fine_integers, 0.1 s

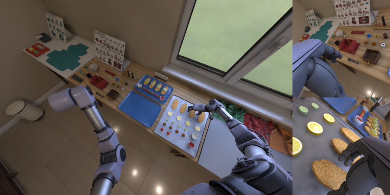R 323 -569 34, 0 0 -100, 81 59 0, 65, tips 15 8 124, 24 89 126, 5 87 125, -11 40 65, -27 38 60. L 608 166 390, 0 0 -100, -100 0 0, 96, tips 15 12 123, 26 -105 124, 5 -106 125, -16 -106 122, -40 -102 103. Base. Camera 219 -28 913, 44 -20 -88, -42 -91 0
32269,-56873,3361,-14160,-28016,-58,6496,1529,814,12443,2437,8942,12559,500,8677,12529,-1131,4002,6548,-2714,3807,5951,60799,16571,39038,-22210,22209,3,9600,1501,1196,12309,2592,-10541,12444,500,-10617,12530,-1612,-10633,12168,-3972,-10201,10319,0,0,0

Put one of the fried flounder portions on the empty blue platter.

32297,-56917,3144,-14149,-28023,-16,6628,1537,599,12444,2424,8704,12556,500,8692,12528,-1131,4003,6651,-2699,3837,5960,60796,16554,39033,-22213,22214,-1,9600,1500,1195,12309,2592,-10541,12444,500,-10617,12531,-1611,-10633,12168,-3972,-10201,10319,0,-2,0
